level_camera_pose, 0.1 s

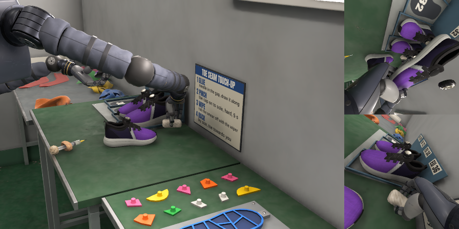R -3 590 1541, -2 100 1, -16 -2 99, 32, tips 16 23 124, 20 70 125, 4 69 126, -13 69 122, -27 65 109. L -277 392 1604, 92 -36 -14, -35 -93 14, 17, tips 15 -31 123, 21 -65 125, 5 -61 125, -12 -56 120, -27 -88 110. Base. Camera 1504, 0 34 94, 100 0 0
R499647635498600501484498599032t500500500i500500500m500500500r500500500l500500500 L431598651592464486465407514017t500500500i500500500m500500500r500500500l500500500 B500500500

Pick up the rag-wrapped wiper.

R499637632492600506479493597017t500528492i500484496m500491498r500497499 L431598651592464486465407514002t499476491i499519493m500511495r501503499l500498499
